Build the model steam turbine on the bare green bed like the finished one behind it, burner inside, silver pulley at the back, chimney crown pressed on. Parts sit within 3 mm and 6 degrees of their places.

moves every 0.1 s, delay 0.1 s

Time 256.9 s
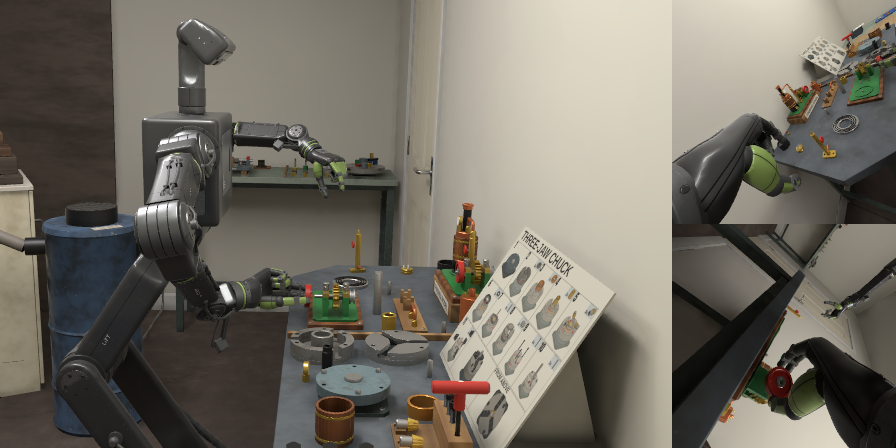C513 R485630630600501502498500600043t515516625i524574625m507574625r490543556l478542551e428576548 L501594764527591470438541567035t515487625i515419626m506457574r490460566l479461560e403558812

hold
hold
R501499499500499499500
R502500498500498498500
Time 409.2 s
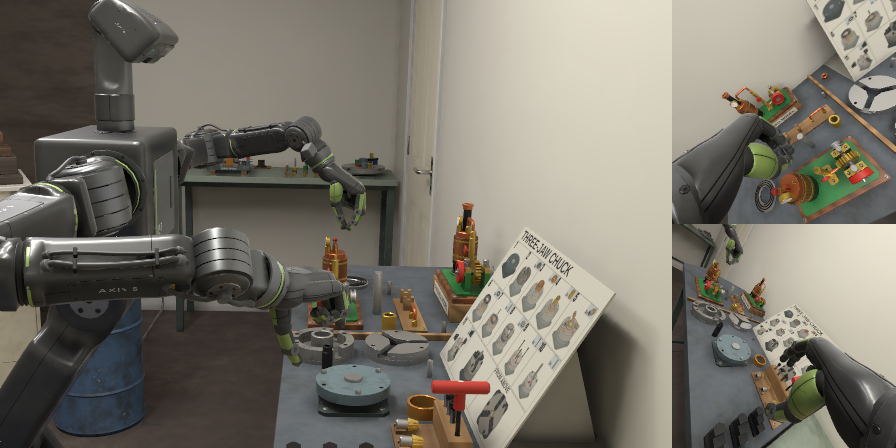C513 R493594475528591530560459569066t515506624i524587625m507587625r490540566l479539559e394561426 L505593649497600500400497503000t515457624i524446625m506448625r490458559l479459554e421558691

L491511506499500501500t500498499i500501500r499500500
L498510502
L500506500500500501500r500500501
Ll500500501
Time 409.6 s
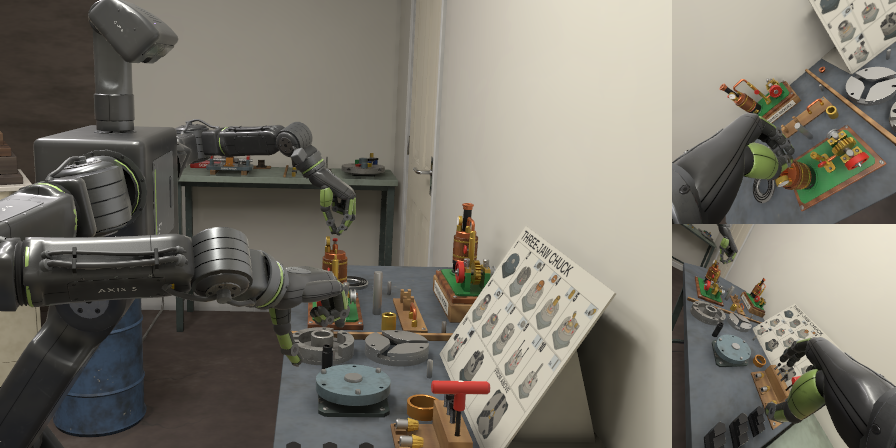C513 R493594475528591530560459569066t515506624i524587625m507587625r490540566l479539559e394561426 L501597651496600499400496503000t515457624i524446625m506448625r490458559l479459554e414555692

L500500500
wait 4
L501500500
hold
hold
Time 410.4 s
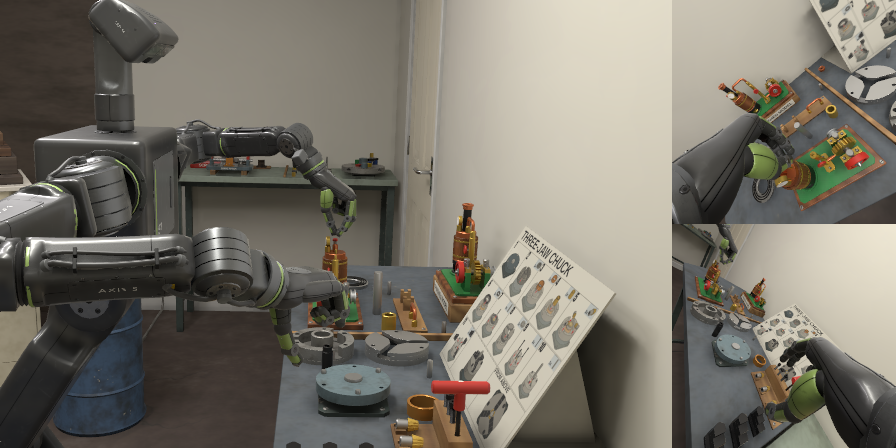C513 R493594475528591530560459569066t515506624i524587625m507587625r490540566l479539559e394561426 L501598651496600499400496503000t515457623i524446625m506448625r490458560l478459555e414555692

hold
L501488499t500499500i500499500m501500500r500501501l501501500
L504481497t500506500i500495500m500495500r500500502l501501502
L517490490t500512501i501491501m500489501r500500502l501502503
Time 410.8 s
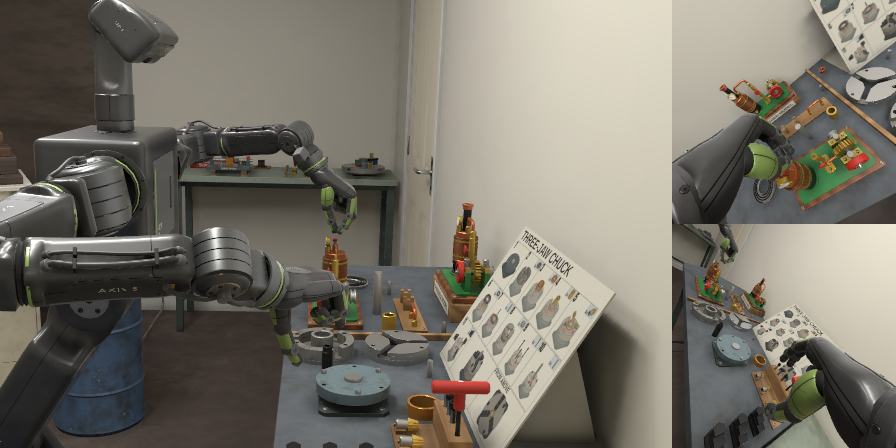C513 R493594475528591530560459569066t515506624i524587625m507587625r490540566l479539559e394561426 L502595651496600499400496503000t515457624i524446625m506448625r490459561l478460555e415555692

L530508482500499499500t500514501i500490501m500488501r500500502l500501504
L537520478r500500502l500500502e543517490
L538526477501499499500m500496500r500500502l500500502e541517488
L537527477501498499500r500500502
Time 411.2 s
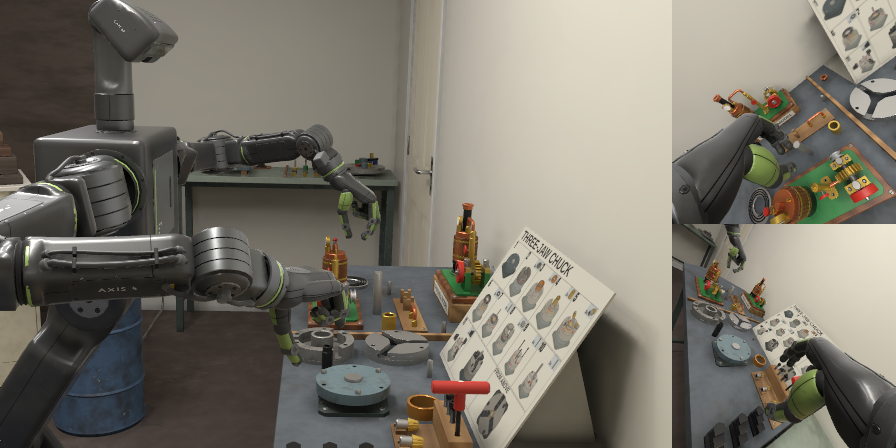C513 R493594475528591530560459569066t515506624i524587625m507587625r490540566l479539559e394560426 L515599643497600499400497502020t515471625i524436626m506435626r490459564l478461559e429561690

L536527477501498498500
L536526478r500501501
L536526478500499498500r500501501
L534524480
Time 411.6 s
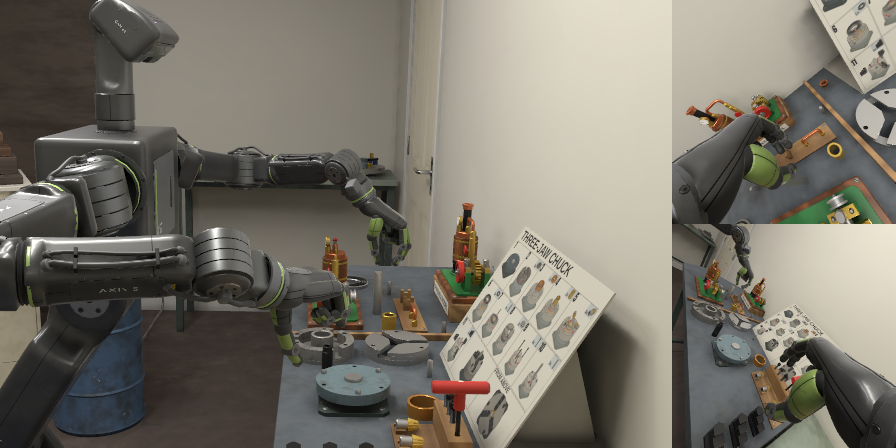C513 R493594475528591530560459569066t515506624i524587625m507587625r490540566l479539559e394560426 L531611634498600500400498500022t515471625i524435626m506435626r490459565l478461560e446569682

L529522482501499498500
L522521487
L513519492500499499500
L506515497
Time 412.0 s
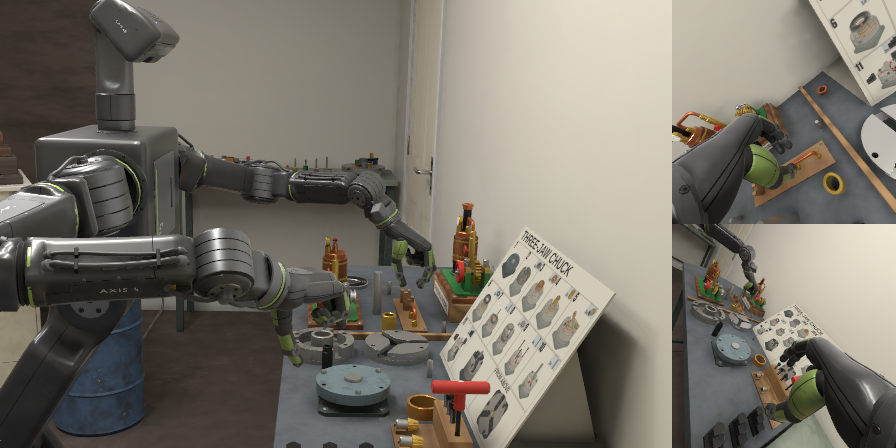C513 R493594475528591530560459569066t515506624i524587625m507587625r490540566l479539559e394560426 L543621627499600501400499499022t515472625i524435626m506435626r490460566l478461560e457576673

L501510500
L499505501
hold
hold
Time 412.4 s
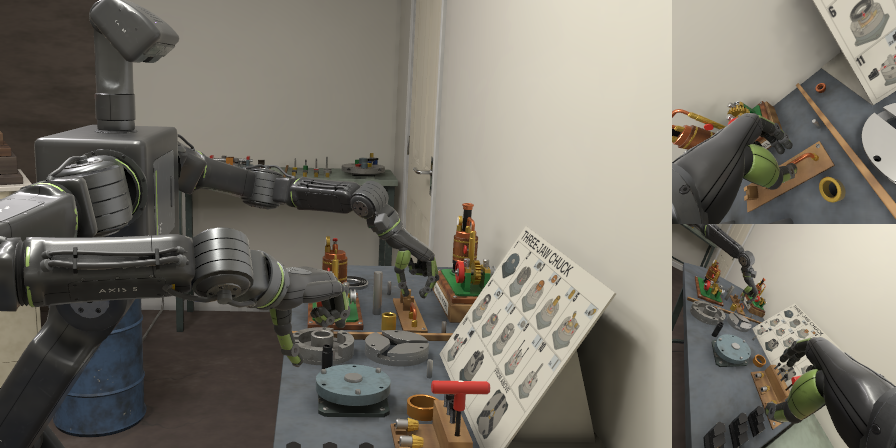C513 R493594475528591530560459569066t515506624i524587625m507587625r490540566l479539559e394560426 L544625627500600501400500499022t515472625i524435626m506435626r490460566l478461560e458578672

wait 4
L498498501
hold
hold
L499499501
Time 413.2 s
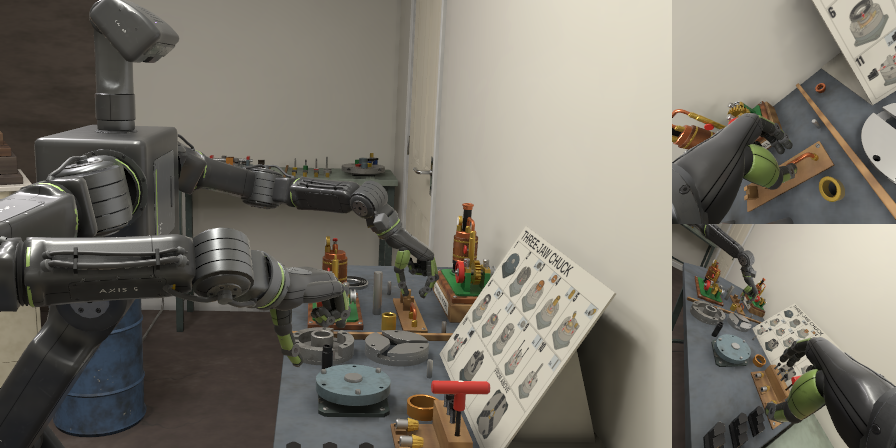C513 R493594475528591530560459569066t515506624i524587625m507587625r490540566l479539559e394560426 L544625627500600501400500499022t515472625i524435626m506435626r490460566l478461560e458578672

hold
L499500501
L499506501
L499512501
L498514501e500502499
L499512501
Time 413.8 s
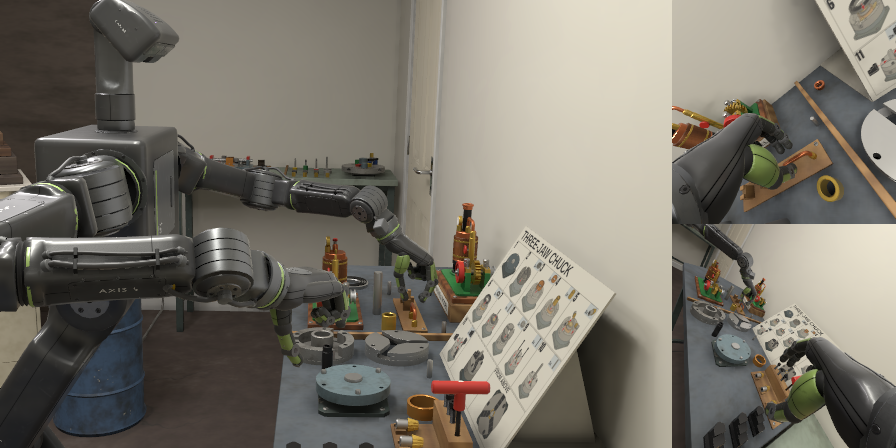C513 R493594475528591530560459569066t515506624i524587625m507587625r490540566l479539559e394560426 L544628627500600501400500499022t515472625i524435626m506435626r490460566l478461560e458579672

L499508501
L499506500
L499503500
hold
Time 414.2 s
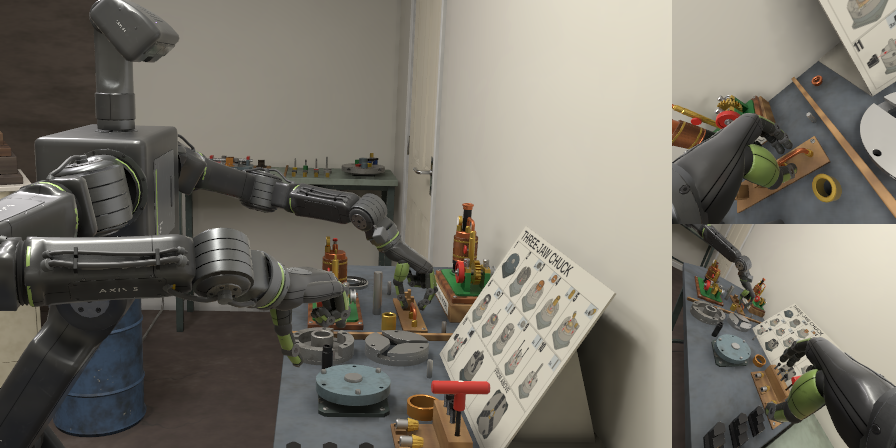C513 R493594475528591530560459569066t515506624i524587625m507587625r490540566l479539559e394560426 L544632627500600501400500499022t515472625i524435626m506435626r490460566l478461560e458580672

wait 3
L500498501t500494500i500506500m500505500
L500497500
Li500507500m500506500
Lt500495500i500507500m500506500
